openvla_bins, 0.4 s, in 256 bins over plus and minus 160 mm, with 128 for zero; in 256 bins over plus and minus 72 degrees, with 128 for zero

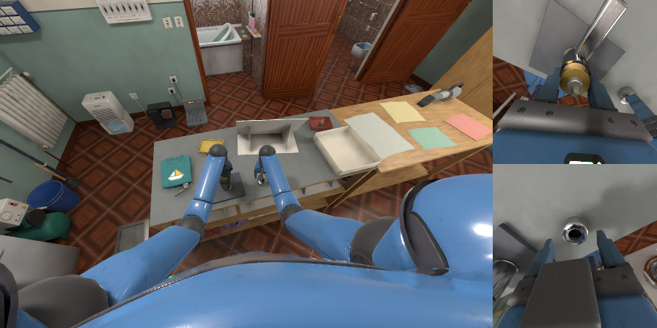R 97 74 950, 0 56 83, 99 13 -9, 75. L -120 76 883, 0 56 83, 82 -47 32, 48. Base. Camera 899, 0 -56 -83

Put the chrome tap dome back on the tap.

127 148 155 128 128 128 202 128 128 128 128 154 166 102 128 128 128
